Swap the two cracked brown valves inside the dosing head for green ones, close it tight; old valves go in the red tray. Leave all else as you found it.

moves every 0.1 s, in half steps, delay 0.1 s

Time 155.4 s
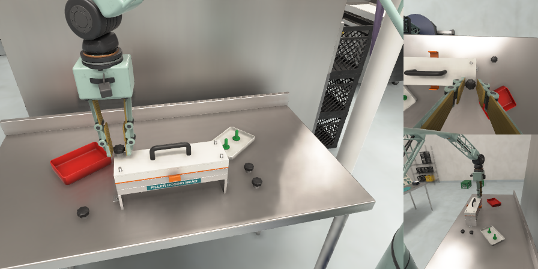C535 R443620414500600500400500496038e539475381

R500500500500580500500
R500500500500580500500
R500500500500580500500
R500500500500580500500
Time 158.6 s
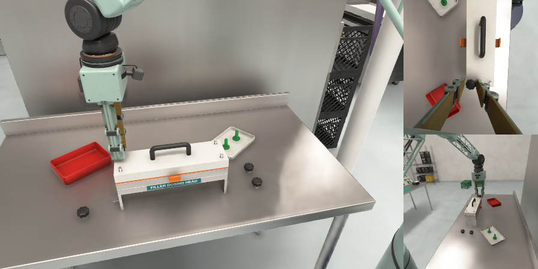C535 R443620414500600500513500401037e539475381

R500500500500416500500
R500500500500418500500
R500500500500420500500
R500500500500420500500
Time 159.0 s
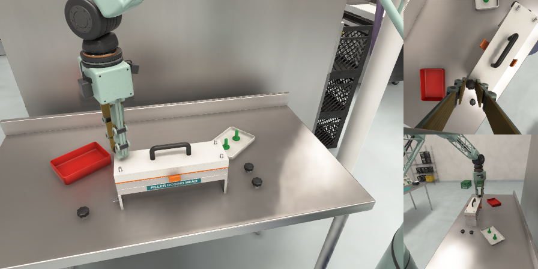C535 R443620414500600500566500425030e539475381

R500500500500418500500
R500500500500418500500
R500500500500420500500
R500500500500420500500
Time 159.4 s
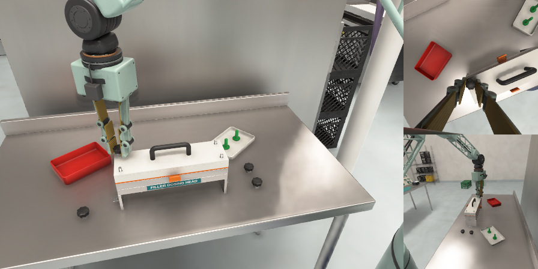C535 R443620414500600500597500476030e539475381

R500500500500420500500
R500500500500418500500
R500500500500420500500
R500500500500420500500
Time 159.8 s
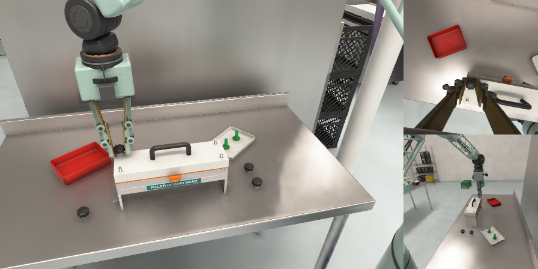C535 R443620414500600500594500535030e539475381

R500500500500420500500
R500500500500418500500
R500500500500418500500
R500500500500420500500
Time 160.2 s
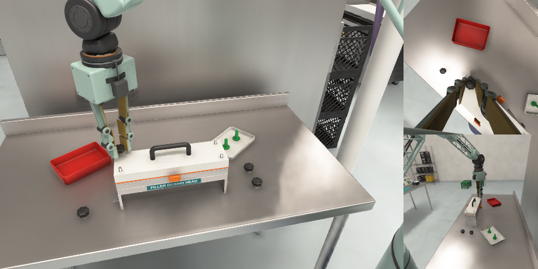C535 R443620414500600500558500582030e539475381

R500500500500420500500
R500500500500420500500
R500500500500420500500
R500500500500420500500
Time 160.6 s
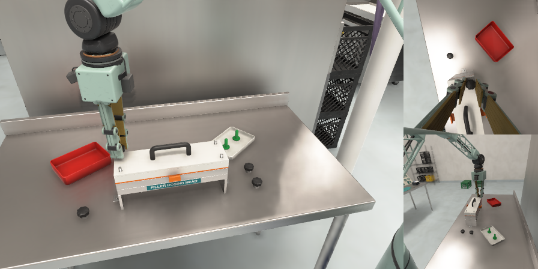C535 R443619414500600500501500600030e539475381

R500500500500420500500
R500500500500418500500
R500500500500418500500
R500500500500420500500
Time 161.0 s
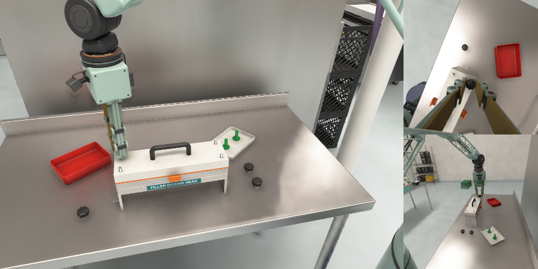C535 R443619414500600500444500583030e539475381

R500500500500420500500
R500500500500418500500
R500500500500418500500
R500500500500420500500
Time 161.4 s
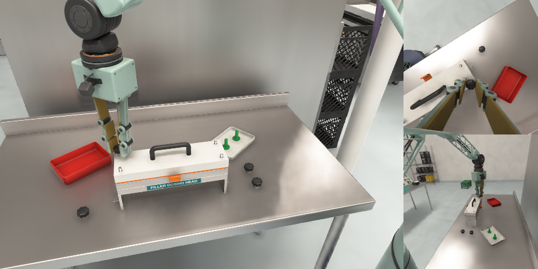C535 R443619414500600500407500537030e539475381

R500500500500420500500
R500500500500420500500
R500500500500420500500
R500500500500420500500
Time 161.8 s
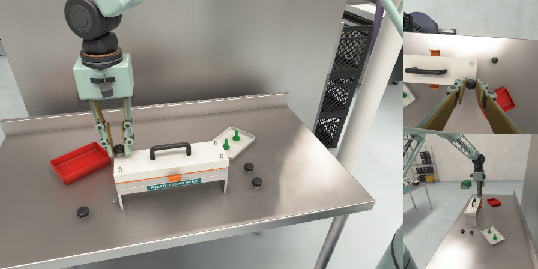C535 R443619414500600500403500478030e539475381

R500500500500418500500
R500500500500420500500
R500500500500426500500
R500500500500452500500
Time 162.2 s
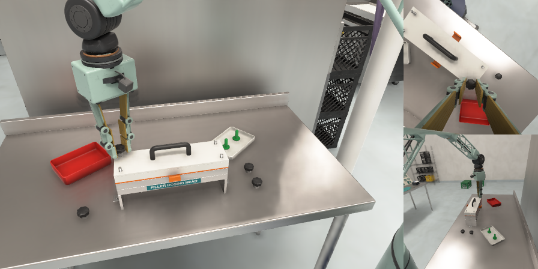C535 R443619414500600500432500427030e539475381

hold
hold
R500500500500500500500
hold
R500500500500506500510
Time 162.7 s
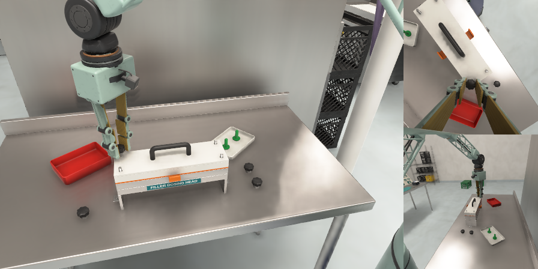C535 R443619414500600500449500414030e539475381

R500500500500534500508
R500500500500562500500
R500500500500576500500
R500500500500580500500
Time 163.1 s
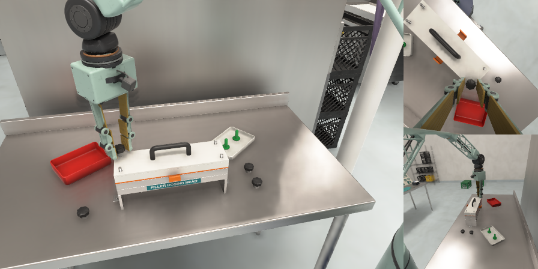C535 R443619414500600500431500428038e539475381

R500500500500580500500
R500500500500580500500
R500500500500580500500
R500500500500578500500
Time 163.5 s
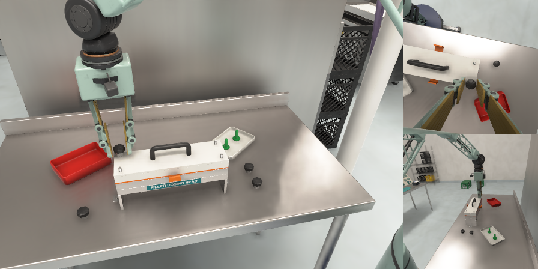C535 R443619414500600500402500479038e539475381

R500500500500578500500
R500500500500578500500
R500500500500580500500
R500500500500580500500
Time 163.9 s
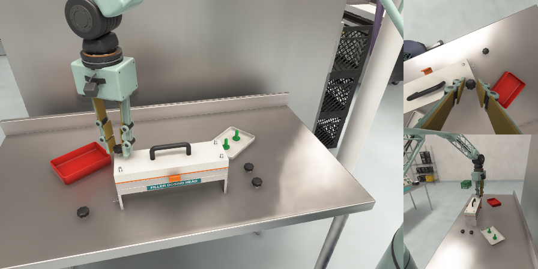C535 R443619414500600500407500537038e539475381

R500500500500580500500
R499500498500578500500
R500500500500578500500
R500500500500578500500
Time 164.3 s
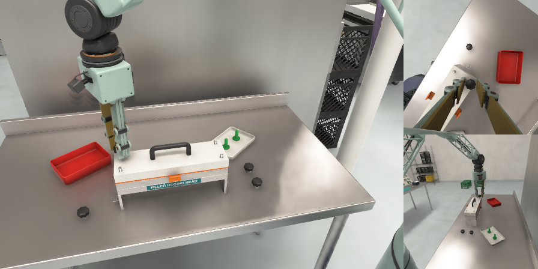C535 R443619414500600500444500583038e539475381

R500500500500578500500
R500500500500578500500
R500500500500578500500
R500500500500580500500
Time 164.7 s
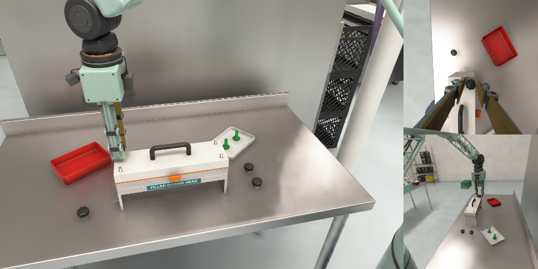C535 R443619413500600500499500600038e539475381

R500500500500580500500
R500500500500578500500
R500500500500578500500
R500500500500580500500
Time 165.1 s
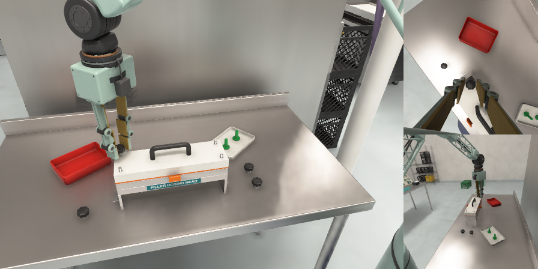C535 R443619414500600500555500584038e539475381

R500500500498580501500
R500500500498578501500
R500500500500578500500
R500500500500580500500
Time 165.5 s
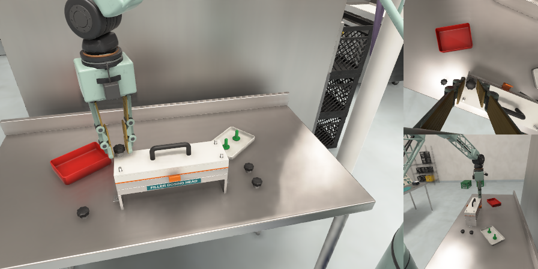C535 R443619414500600500592500539038e539475381

R500500500500580500500
R500500500500578500500
R499500498500578500500
R500500500500580500500
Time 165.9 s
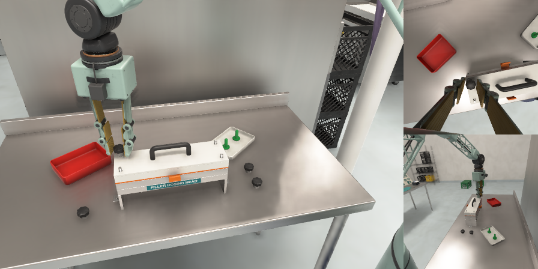C535 R443619414500600500598500481038e539475381

R500500500500580500500
R500500500500578500500
R500500500500578500500
R500500500500578500500
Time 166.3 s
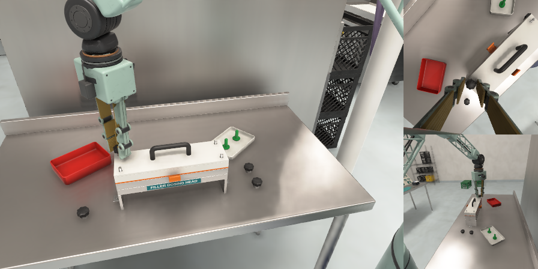C535 R442619413500600500571500430038e539475381

R500500500500578500500
R500500500500568500462
R500500500500514500500
R500500500500456500500
